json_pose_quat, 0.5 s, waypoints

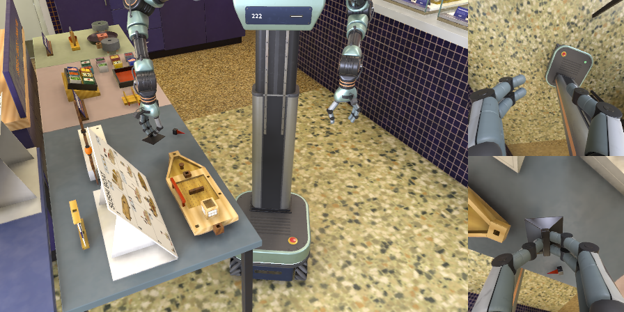R 197 -499 131, -3 -5 -100, -46 -89 6, 6, tips 0 -12 144, 12 12 146, -12 11 146. L 101 274 166, 0 2 -100, 28 -96 -2, 64, tips 0 41 145, 12 -40 146, -12 -40 146. Base. Camera 1543 -3 1024, -80 -10 -59, -10 99 -2
{"right": {"position": [0.197, -0.499, 0.131], "rotation": [0.027, 0.971, -0.236, -0.009], "gripper": 0.006, "thumb": [0.000, -0.012, 0.144], "index": [0.012, 0.012, 0.146], "middle": [-0.012, 0.011, 0.146]}, "left": {"position": [0.101, 0.274, 0.166], "rotation": [0.010, -0.990, -0.141, -0.002], "gripper": 0.064, "thumb": [0.000, 0.041, 0.145], "index": [0.012, -0.040, 0.146], "middle": [-0.012, -0.040, 0.146]}, "base": [0.000, 0.000, 0.000]}

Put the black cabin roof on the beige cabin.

{"right": {"position": [0.348, -0.381, 0.146], "rotation": [0.034, 0.999, -0.037, -0.004], "gripper": 0.000, "thumb": [0.000, 0.011, 0.133], "index": [0.012, -0.006, 0.138], "middle": [-0.012, -0.006, 0.138]}, "left": {"position": [0.101, 0.276, 0.165], "rotation": [0.008, -0.990, -0.141, -0.001], "thumb": [0.000, 0.042, 0.145]}}
